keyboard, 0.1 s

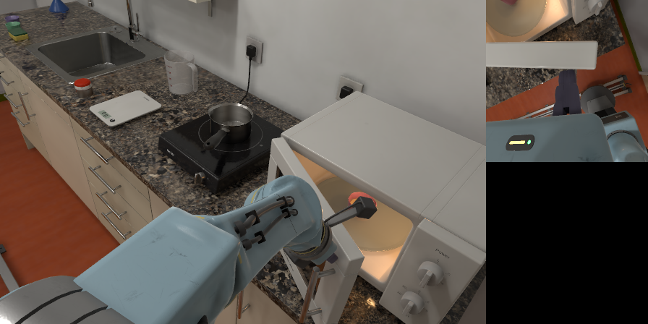R 167 503 386, 52 80 29, 49 0 -87, 0. Base. Camera 751, 3 63 78, 100 -5 0

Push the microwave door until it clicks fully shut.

> d18 w6 i1 l1
